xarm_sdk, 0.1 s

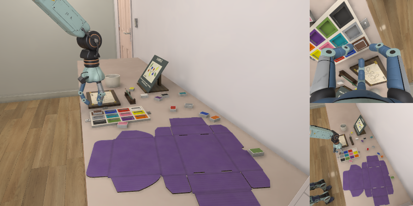R 531 89 68, 0 0 -100, -17 99 0, 45, tips 0 -31 147, 26 15 146, -26 16 147. Base. Camera 161 -833 418, 56 75 -35, 80 -60 0
arm.set_servo_cartesian([530.8, 89.2, 68.2, 180.0, 0.2, -170.1])
arm.set_gripper_position(271)
arm.move_thumb(0.0, -30.7, 146.9)
arm.move_index(26.4, 15.1, 146.5)
arm.move_middle(-26.5, 15.8, 147.0)
base.move(0.0, 0.0, 0.0)

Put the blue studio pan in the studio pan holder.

arm.set_servo_cartesian([531.0, 89.2, 68.3, 180.0, 0.2, -170.1])
arm.set_gripper_position(273)
arm.move_thumb(0.0, -30.8, 146.9)
arm.move_index(26.5, 15.1, 146.4)
arm.move_middle(-26.3, 15.8, 147.0)
base.move(9.1, 0.5, -1.0)
